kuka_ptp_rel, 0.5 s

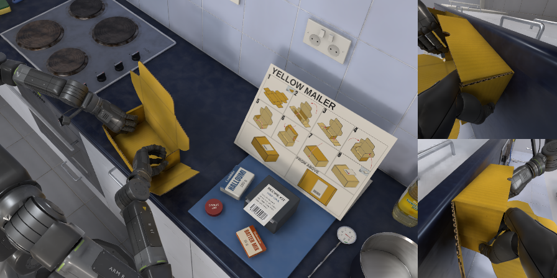R joints 19 62 -44 138 10 -40 -21, 412 -171 63, 86 -13 -49, 16 99 1, 3, tips 16 35 124, 22 51 126, 4 53 125, -12 51 119, -28 52 109. L joints 65 42 -82 115 48 -46 -39, 464 48 24, 71 0 -71, 18 97 18, 5, tips 16 -39 122, 21 -59 125, 4 -59 124, -13 -57 121, -27 -58 109. Torso joints 344. Base. Camera -33 -742 1108, 46 39 -80, 66 -75 1

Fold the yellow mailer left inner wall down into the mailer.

R: PTP_REL {A1 19.52, A2 0.73, A3 0.67, A4 -0.63, A5 37.33, A6 -14.45, A7 -1.13}
R: GRIP(55.6)
R: SET_thumb({thumb_x -0.1, thumb_y -28.7, thumb_z 0.6})
R: SET_index({index_x -0.8, index_y 29.4, index_z -1.4})
R: SET_middle({middle_x 0.0, middle_y 26.0, middle_z 0.8})
R: SET_ring({ring_x 0.0, ring_y 30.3, ring_z 2.7})
R: SET_little({little_x -0.9, little_y 32.8, little_z 0.1})
L: GRIP(0.0)
L: SET_thumb({thumb_x -0.8, thumb_y 5.9, thumb_z 3.2})
L: SET_index({index_x 0.0, index_y -3.0, index_z 1.1})
L: SET_middle({middle_x -0.3, middle_y -2.1, middle_z 1.3})
L: SET_ring({ring_x -0.1, ring_y -1.4, ring_z 0.5})
